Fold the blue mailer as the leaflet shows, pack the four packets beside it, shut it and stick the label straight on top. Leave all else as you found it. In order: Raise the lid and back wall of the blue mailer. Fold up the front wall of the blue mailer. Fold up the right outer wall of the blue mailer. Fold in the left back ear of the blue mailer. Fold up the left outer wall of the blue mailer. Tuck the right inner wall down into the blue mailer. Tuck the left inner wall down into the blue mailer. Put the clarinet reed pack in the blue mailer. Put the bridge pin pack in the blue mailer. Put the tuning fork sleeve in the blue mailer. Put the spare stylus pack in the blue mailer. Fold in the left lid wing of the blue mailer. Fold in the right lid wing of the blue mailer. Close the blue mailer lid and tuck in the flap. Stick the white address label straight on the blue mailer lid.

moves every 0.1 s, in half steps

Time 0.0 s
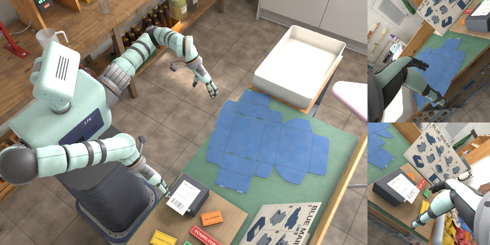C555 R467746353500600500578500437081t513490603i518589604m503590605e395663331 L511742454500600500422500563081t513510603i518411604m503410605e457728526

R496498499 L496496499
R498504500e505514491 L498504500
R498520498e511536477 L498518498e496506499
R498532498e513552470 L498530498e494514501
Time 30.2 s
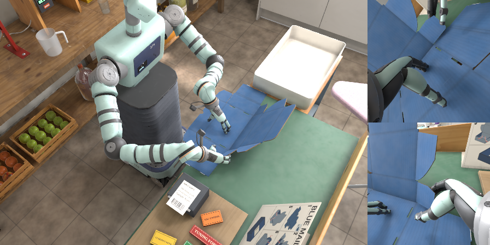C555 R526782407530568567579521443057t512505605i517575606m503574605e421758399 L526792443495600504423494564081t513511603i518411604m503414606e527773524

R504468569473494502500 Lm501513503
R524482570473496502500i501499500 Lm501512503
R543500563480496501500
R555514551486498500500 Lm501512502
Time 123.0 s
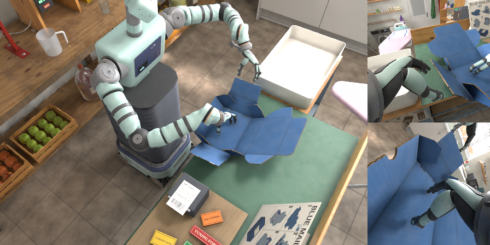C555 R535788439515598486571499571076t516494603i518576607m504590605e445758408 L562763493471581448413500549067t513500605i518420606m504421605e542749598

R486404486498506500500t497497501i500511498e504450484 L464436513504502501500i500491499m500489500
R486402486498506500500i500513497e506450489 L441456505510502501500i500495499
R489410482502508502500t498498500 L424476495514502504500
R484438469511514506500 L419486490516502504500
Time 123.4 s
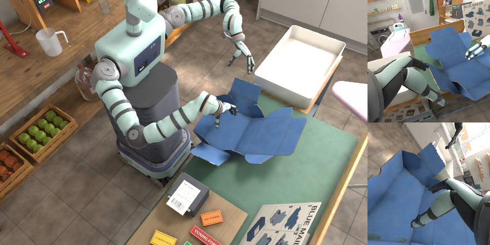C555 R533767436514598485574500567081t513490603i518588605m504590605e445746404 L550753495470584454413496549081t513510603i518411604m504410605e544739597

R478464458519520509500 L417488489516502504500
R472476455523522511500 L417488489515502506500
R470478455524522514500 L419490486513504506500
R472476455524522514500 L439502461512504504500
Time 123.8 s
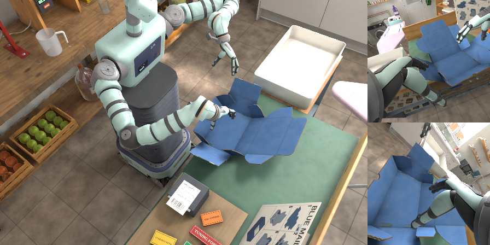C555 R527761426504600500584497554081t513489603i518589604m504590605e440742400 L532751492466587464414487549081t513510603i518411604m504410605e548732588

R472476455522524513500 L464514432512502502500e529514391
R472478455522524513500 L474520417510502501500
R474478456523522511500 L476522416508502501500
R472476457523522511500 L474522417508502501500
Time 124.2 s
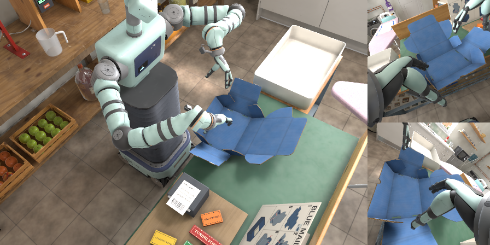C555 R522756417496598517593497538081t513490603i518589604m504590605e434738397 L526756476465589472415482549081t513510603i518411604m504410605e553733565

R472478457523524511500 L474522419508500501500
R477488454521524509500 L474522419506500501500e486518405
R483498453521526505500 L476522419506502501500e479520408
R489506454520528503500 L476522418506502501500e473516411
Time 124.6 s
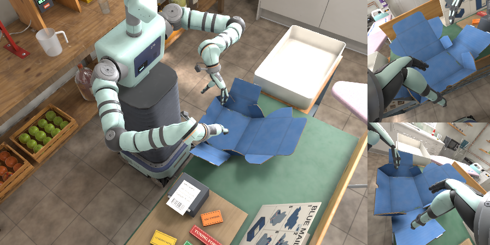C555 R517753407494593535598499519081t513490603i518589604m504590605e428737395 L520761458463591478416478549081t513510603i518411604m504410605e550735543

R489510452520528503500 L479528424506500501500e469518421
R489508452520528503500 L486550455504500501500e479536454
R489510454518528501500 L492574489502500502500e489558490
R490508456518530501500 L497584504499500504500
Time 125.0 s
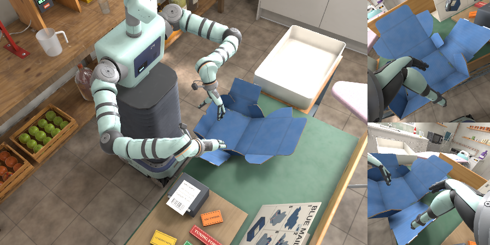C555 R515756396502587550600499497081t513490603i518589604m504590605e423739394 L517773447462591483416474548081t513510603i518411604m504410605e546742532

R492508456518530503500 L499582506499500504500
R491510454518528503500 L506564501501500504500
R489510452518528501500 L511542496501500504500
R489510452520528501500 L513526492505498509500
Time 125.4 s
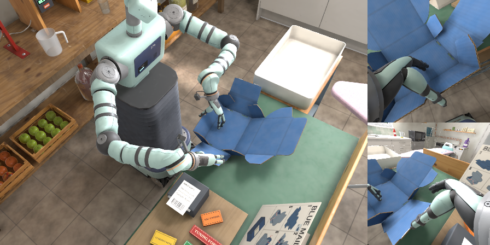C555 R513758385513579560597503475081t513490603i518589604m504590605e420740394 L518787446459590484417471548081t513511603i518411604m504410605e544752534

R488512456520528501500 L513516492508498513500
R493526467516524502500 L511510494513500522500
R499548478510518501500 L509506495516500529500t500496501
R505572491506510501500 L503508496511500522500t500495502m498495501
